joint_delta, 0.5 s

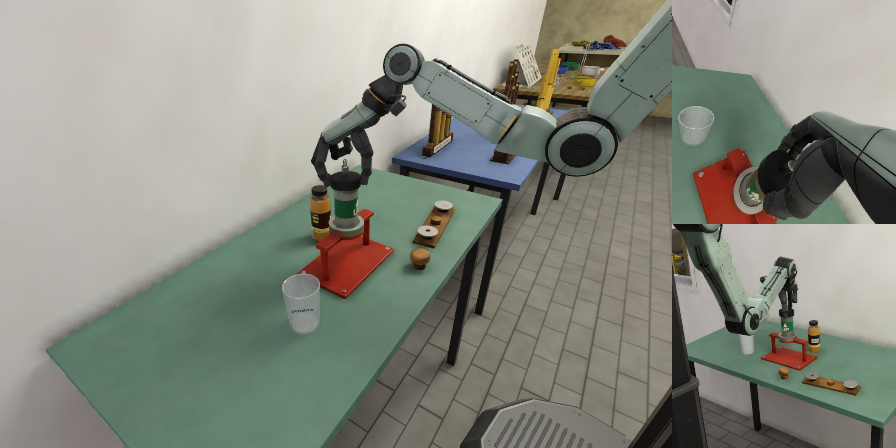R joints -17 18 98 13 -81 -19, 627 232 1061, -1 0 -100, 79 61 -1, 61, tips 20 12 149, 31 91 150, 8 92 150, -13 51 67. Torso joints 839. Camera 94 780 1401, 61 -60 -52, -71 -70 -3

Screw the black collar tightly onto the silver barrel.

R398486520200477953485t502521498i499489499m500489498r500500500
